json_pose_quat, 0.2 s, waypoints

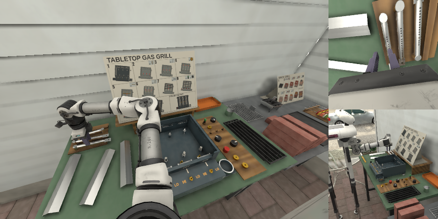R 748 260 920, 0 6 -100, 100 3 0, 27. Base. Head -19 38. Camera 252 -27 1441, 75 -25 -62, -32 -95 0
{"arm": {"position": [0.748, 0.260, 0.920], "rotation": [0.023, -0.695, -0.718, -0.021], "gripper": 0.027}, "base": [0.000, 0.000, 0.000], "head": [-0.325, 0.664]}

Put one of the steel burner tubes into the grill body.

{"arm": {"position": [0.762, 0.273, 0.915], "rotation": [0.021, -0.695, -0.718, -0.025]}}
